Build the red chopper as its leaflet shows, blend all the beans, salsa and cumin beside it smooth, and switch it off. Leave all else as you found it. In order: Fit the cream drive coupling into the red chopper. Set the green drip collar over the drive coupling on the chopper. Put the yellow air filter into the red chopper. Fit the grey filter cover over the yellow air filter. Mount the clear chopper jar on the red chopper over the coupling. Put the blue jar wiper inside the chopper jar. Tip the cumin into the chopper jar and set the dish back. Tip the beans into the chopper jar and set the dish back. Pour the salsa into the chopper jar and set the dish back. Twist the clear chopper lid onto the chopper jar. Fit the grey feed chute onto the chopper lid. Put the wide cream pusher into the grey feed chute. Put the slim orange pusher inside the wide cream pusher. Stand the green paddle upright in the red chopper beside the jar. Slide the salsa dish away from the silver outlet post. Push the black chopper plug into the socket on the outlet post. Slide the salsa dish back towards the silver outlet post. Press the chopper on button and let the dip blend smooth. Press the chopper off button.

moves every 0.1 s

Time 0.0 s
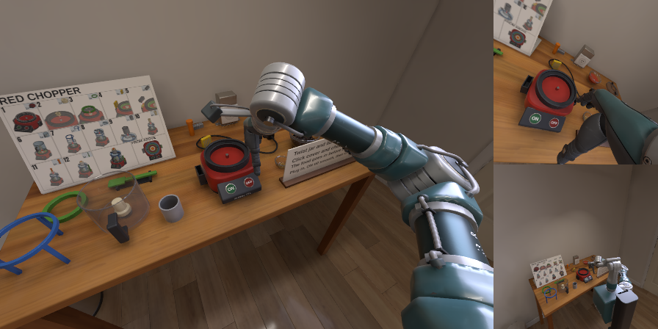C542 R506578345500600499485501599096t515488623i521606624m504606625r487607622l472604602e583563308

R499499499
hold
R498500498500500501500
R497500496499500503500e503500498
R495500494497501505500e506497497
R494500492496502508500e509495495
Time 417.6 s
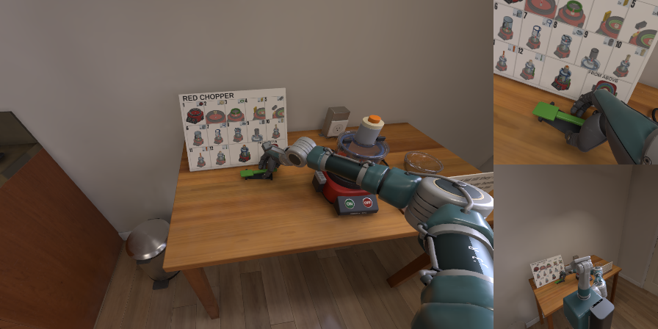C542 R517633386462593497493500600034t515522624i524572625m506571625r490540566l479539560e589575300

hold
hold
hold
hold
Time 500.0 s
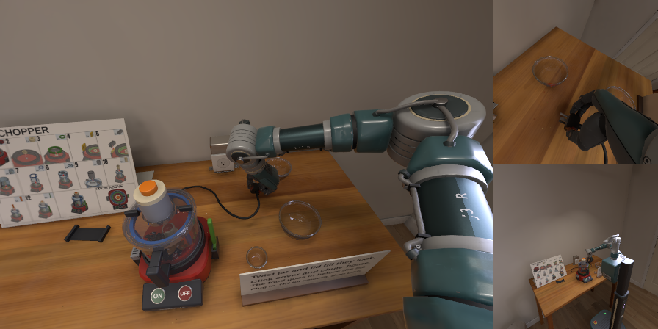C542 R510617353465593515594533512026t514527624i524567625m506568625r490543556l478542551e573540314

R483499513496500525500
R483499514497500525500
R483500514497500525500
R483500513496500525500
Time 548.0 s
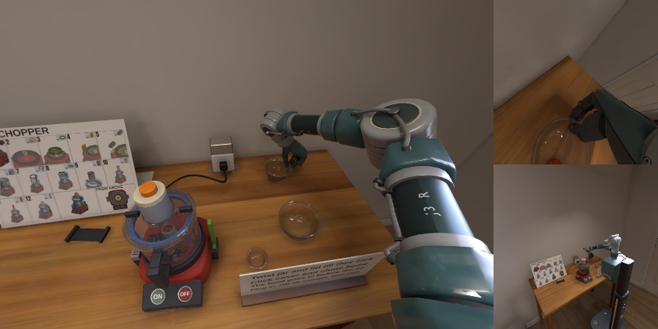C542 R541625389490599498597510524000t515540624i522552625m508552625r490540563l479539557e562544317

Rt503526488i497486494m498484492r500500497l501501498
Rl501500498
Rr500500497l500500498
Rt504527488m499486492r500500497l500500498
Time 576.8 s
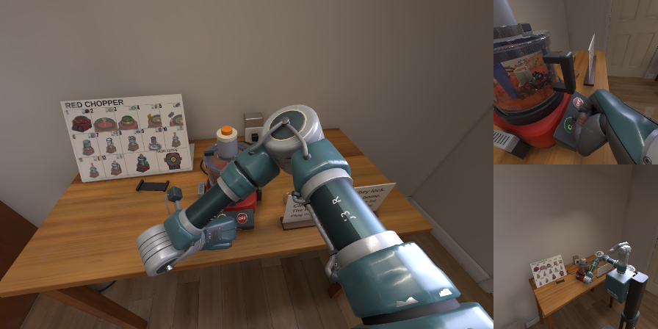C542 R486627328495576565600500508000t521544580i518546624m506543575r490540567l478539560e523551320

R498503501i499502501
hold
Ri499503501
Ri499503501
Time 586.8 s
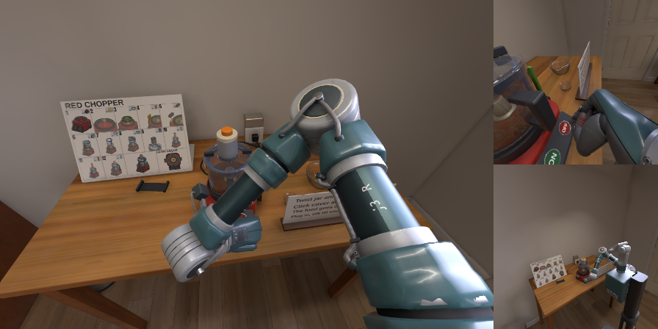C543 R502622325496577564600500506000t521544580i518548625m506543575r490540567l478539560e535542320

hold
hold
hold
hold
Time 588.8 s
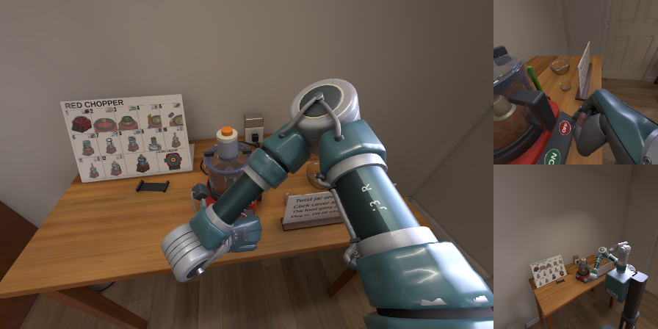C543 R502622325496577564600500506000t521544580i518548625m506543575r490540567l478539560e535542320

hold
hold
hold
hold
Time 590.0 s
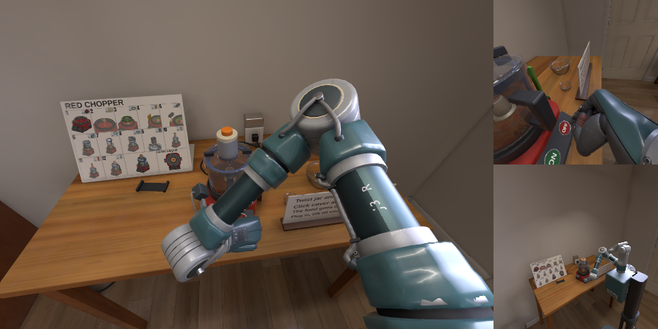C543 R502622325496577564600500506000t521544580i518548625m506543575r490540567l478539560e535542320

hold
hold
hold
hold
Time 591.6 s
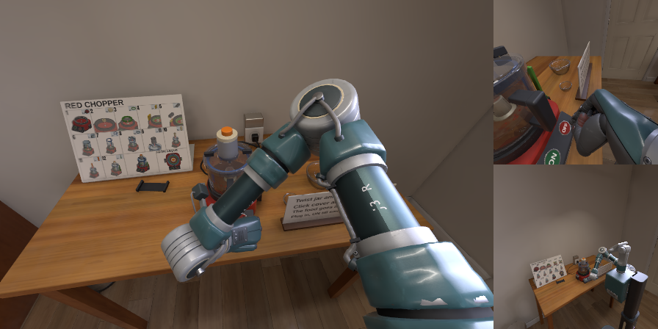C543 R502622325496577564600500506000t521544580i518548625m506543575r490540567l478539560e535542320

hold
hold
hold
hold
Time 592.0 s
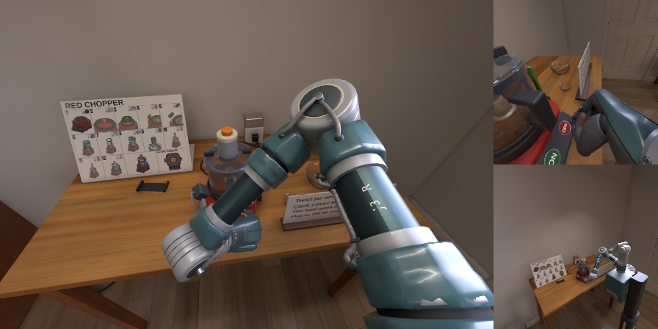C543 R502622325496577564600500506000t521544580i518548625m506543575r490540567l478539560e535542320

hold
hold
hold
hold
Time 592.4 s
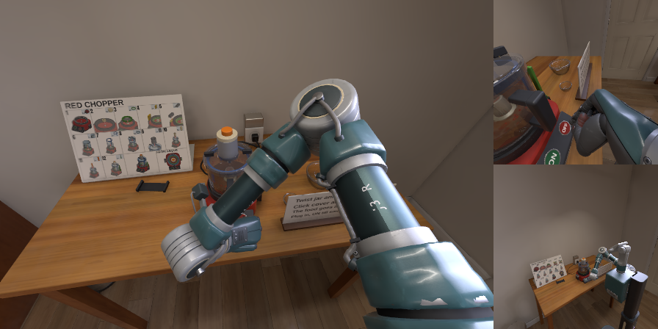C543 R502622325496577564600500506000t521544580i518548625m506543575r490540567l478539560e535542320

hold
hold
hold
hold
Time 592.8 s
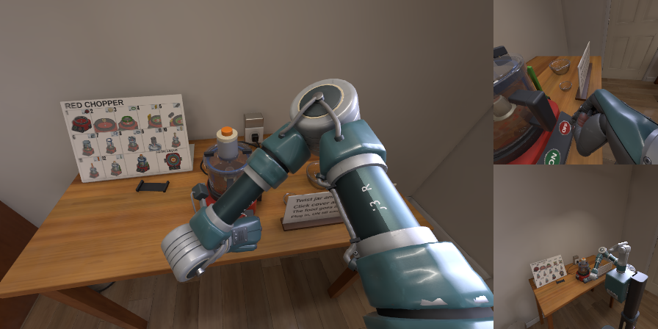C543 R502622325496577564600500506000t521544580i518548625m506543575r490540567l478539560e535542320

hold
hold
hold
hold
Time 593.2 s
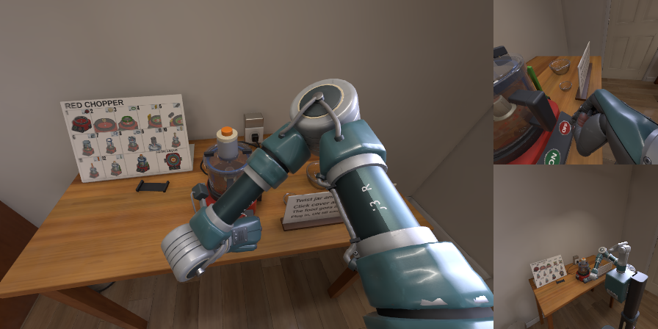C543 R502622325496577564600500506000t521544580i518548625m506543575r490540567l478539560e535542320

hold
hold
hold
hold
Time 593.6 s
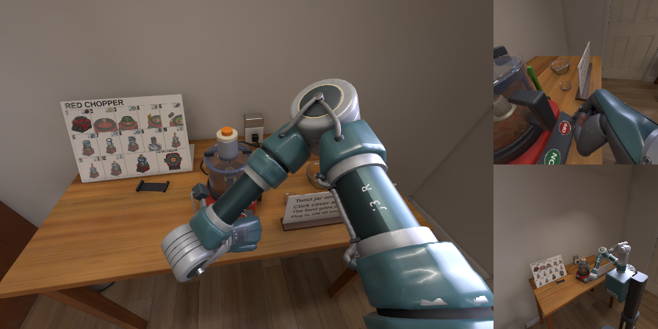C543 R502622325496577564600500506000t521544580i518548625m506543575r490540567l478539560e535542320

hold
hold
hold
hold
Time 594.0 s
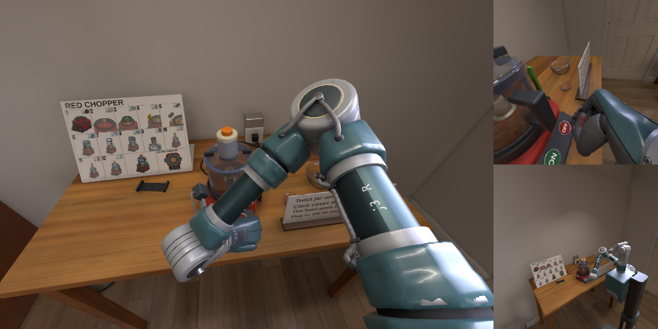C543 R502622325496577564600500506000t521544580i518548625m506543575r490540567l478539560e535542320

hold
hold
hold
hold
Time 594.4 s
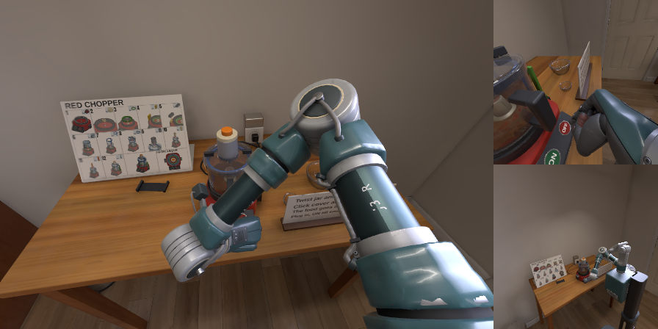C543 R502622325496577564600500506000t521544580i518548625m506543575r490540567l478539560e535542320

hold
hold
hold
hold
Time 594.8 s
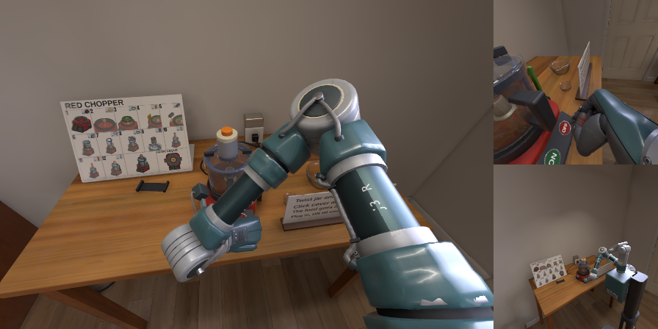C543 R502622325496577564600500506000t521544580i518548625m506543575r490540567l478539560e535542320

hold
hold
hold
hold
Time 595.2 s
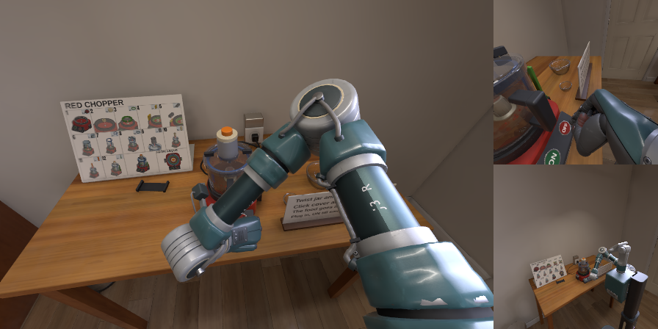C543 R502622325496577564600500506000t521544580i518548625m506543575r490540567l478539560e535542320

hold
hold
hold
hold
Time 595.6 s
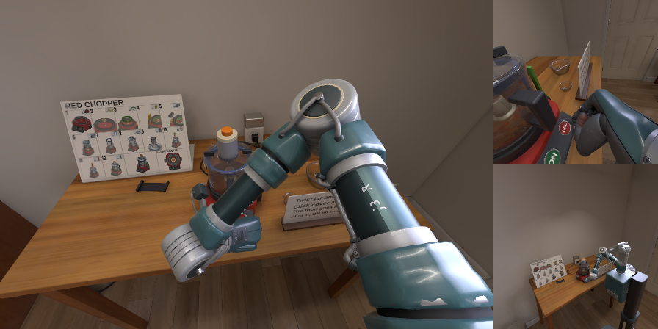C543 R502622325496577564600500506000t521544580i518548625m506543575r490540567l478539560e535542320

hold
hold
hold
hold
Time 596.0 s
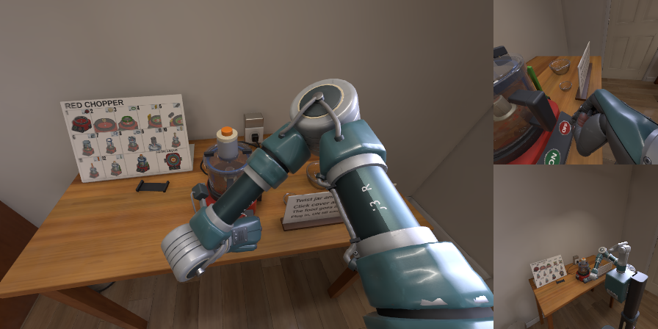C543 R502622325496577564600500506000t521544580i518548625m506543575r490540567l478539560e535542320

hold
hold
hold
hold
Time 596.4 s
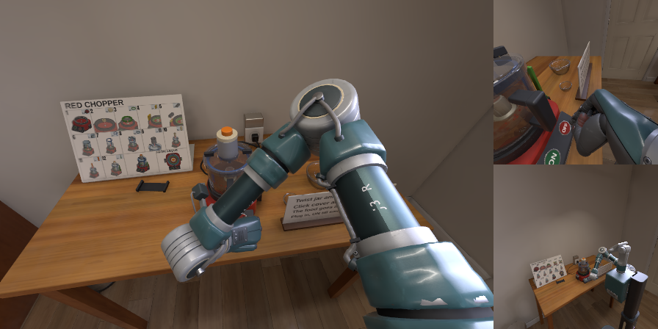C543 R502622325496577564600500506000t521544580i518548625m506543575r490540567l478539560e535542320

hold
hold
hold
hold
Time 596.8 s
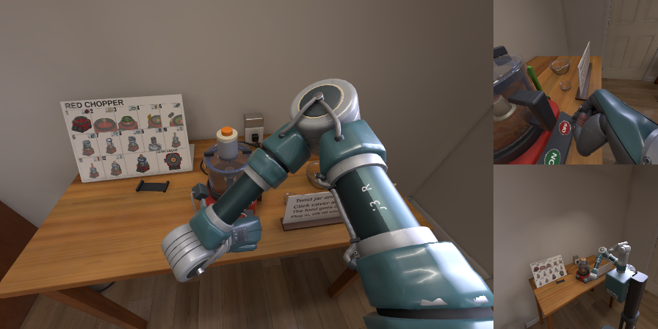C543 R502622325496577564600500506000t521544580i518548625m506543575r490540567l478539560e535542320

hold
hold
hold
hold
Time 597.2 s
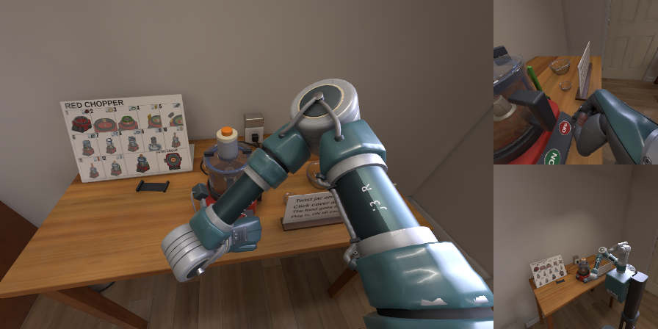C543 R502622325496577564600500506000t521544580i518548625m506543575r490540567l478539560e535542320

hold
hold
hold
hold
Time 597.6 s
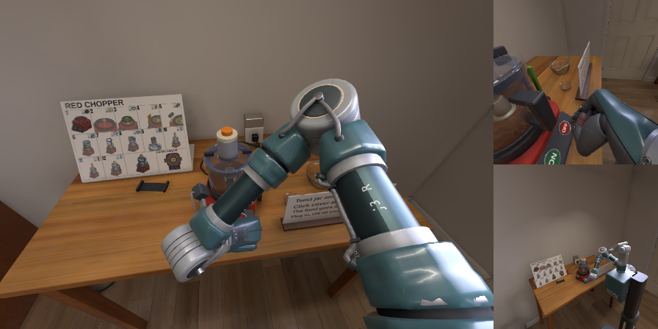C543 R502622325496577564600500506000t521544580i518548625m506543575r490540567l478539560e535542320

hold
hold
hold
hold
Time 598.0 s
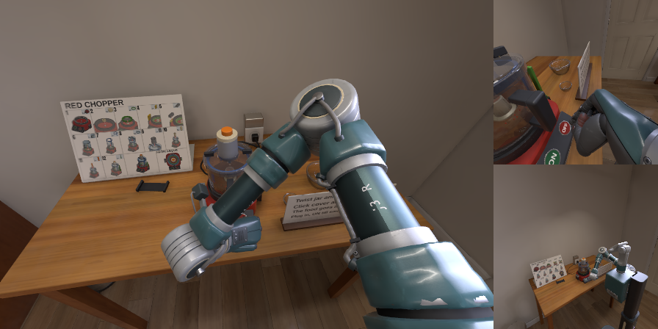C543 R502622325496577564600500506000t521544580i518548625m506543575r490540567l478539560e535542320

hold
hold
hold
hold
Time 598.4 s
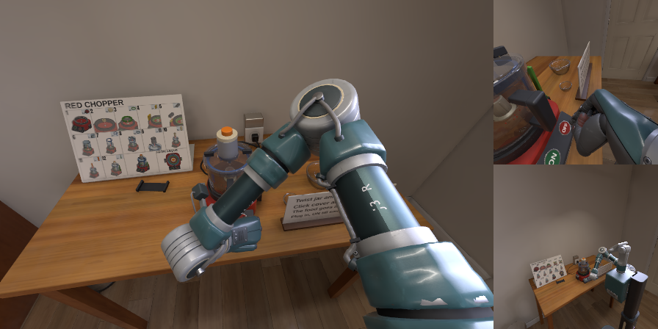C543 R502622325496577564600500506000t521544580i518548625m506543575r490540567l478539560e535542320

hold
hold
hold
hold
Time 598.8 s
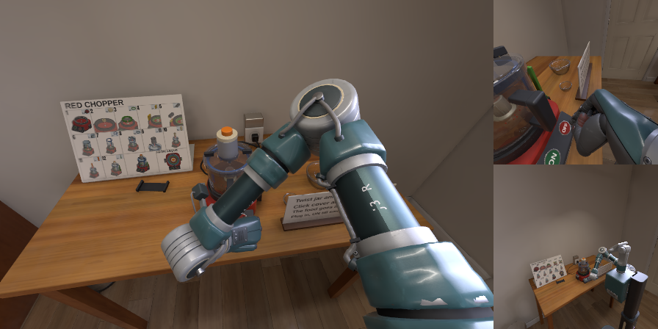C543 R502622325496577564600500506000t521544580i518548625m506543575r490540567l478539560e535542320

hold
hold
hold
hold
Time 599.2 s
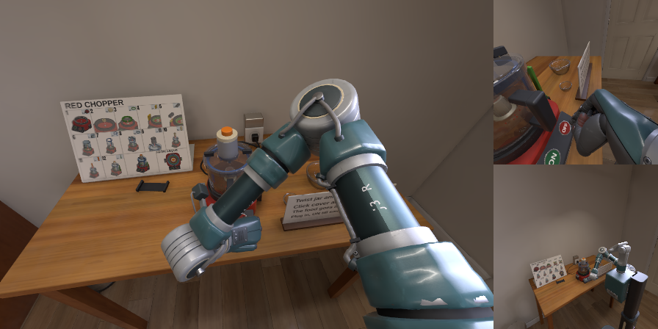C543 R502622325496577564600500506000t521544580i518548625m506543575r490540567l478539560e535542320

hold
hold
hold
hold
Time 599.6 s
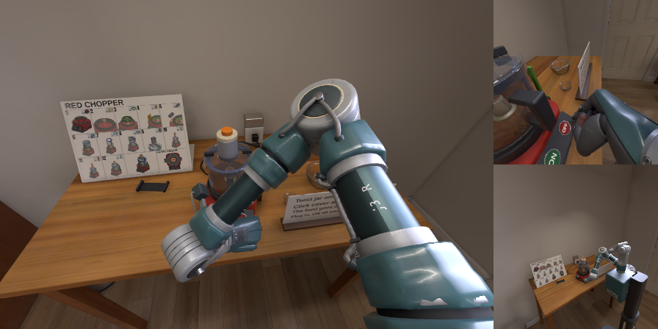C543 R502622325496577564600500506000t521544580i518548625m506543575r490540567l478539560e535542320

hold
hold
hold
hold
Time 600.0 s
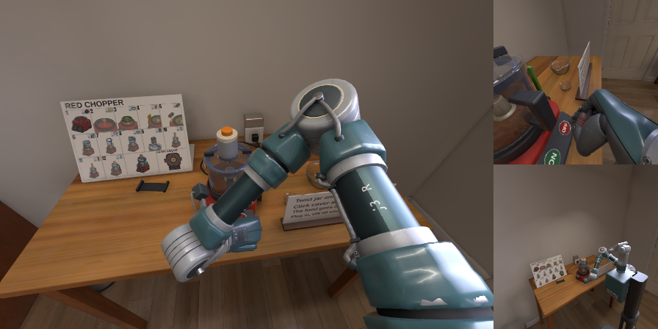C543 R502622325496577564600500506000t521544580i518548625m506543575r490540567l478539560e535542320

hold
hold
hold
hold
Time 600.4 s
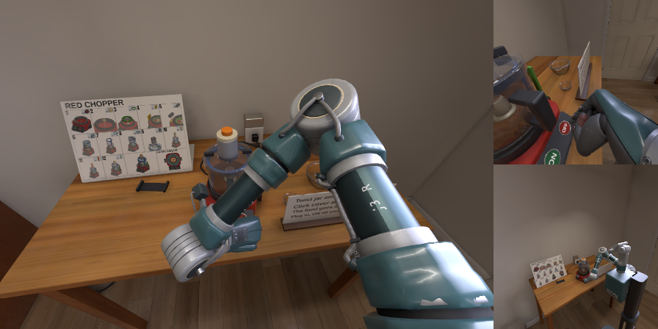C543 R502622325496577564600500506000t521544580i518548625m506543575r490540567l478539560e535542320

hold
hold
hold
hold
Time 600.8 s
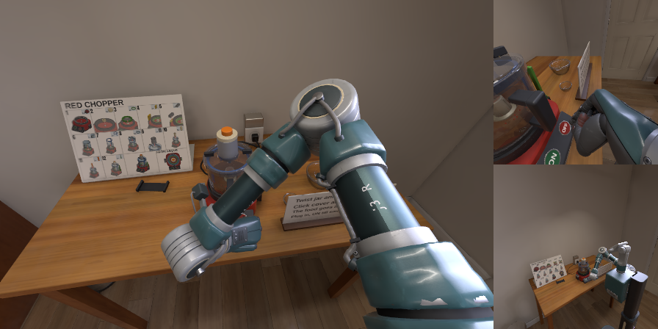C543 R502622325496577564600500506000t521544580i518548625m506543575r490540567l478539560e535542320

hold
hold
hold
hold
